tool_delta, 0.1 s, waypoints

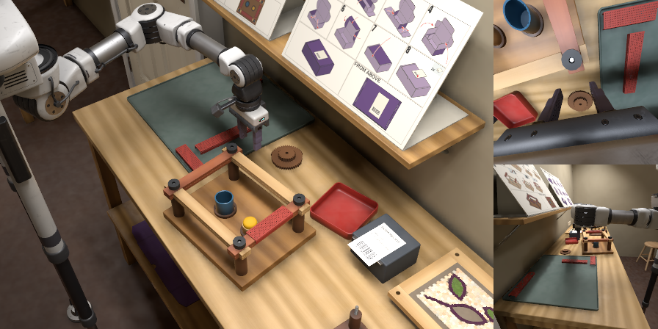R -38 1082 1184, 1 100 0, -61 0 80, 51. Base. Camera 2018, -3 70 71, 100 4 0

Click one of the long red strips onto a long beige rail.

R493532511499500499500 B499500500
